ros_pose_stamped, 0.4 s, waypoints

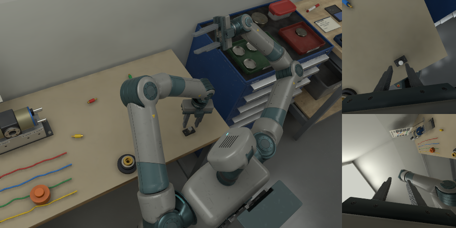R 482 -207 482, 1 100 8, -55 7 -83, 54. L 369 -186 78, -1 1 -100, -51 -86 -1, 45. Camera -69 527 1316, 35 -45 -82, -62 -77 15
right_pose: {position: {x: 0.4816, y: -0.2069, z: 0.4824}, orientation: {x: -0.650, y: 0.199, z: 0.209, w: 0.703}}
right_gripper: {position: 0.0536}
left_pose: {position: {x: 0.3690, y: -0.1858, z: 0.0783}, orientation: {x: -0.964, y: 0.267, z: 0.004, w: 0.004}}
left_gripper: {position: 0.0454}

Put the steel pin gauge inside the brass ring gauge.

right_pose: {position: {x: 0.4818, y: -0.2060, z: 0.4824}, orientation: {x: -0.650, y: 0.199, z: 0.209, w: 0.703}}
left_pose: {position: {x: 0.3696, y: -0.1952, z: 0.0370}, orientation: {x: -0.964, y: 0.267, z: 0.000, w: 0.001}}
